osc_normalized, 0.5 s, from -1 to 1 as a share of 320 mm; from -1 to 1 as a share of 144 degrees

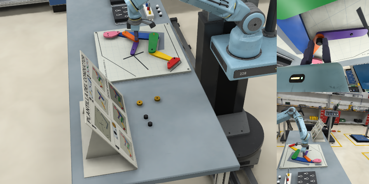R -192 -485 48, 1 0 -100, 96 -27 0, 24. Base. Camera 1469 -710 1061, -76 10 -64, 17 98 -5

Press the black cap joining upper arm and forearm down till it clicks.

[-0.003, 0.001, 0.041, 0.000, 0.000, 0.000, 1.00, 0.000, 0.000, 0.000]
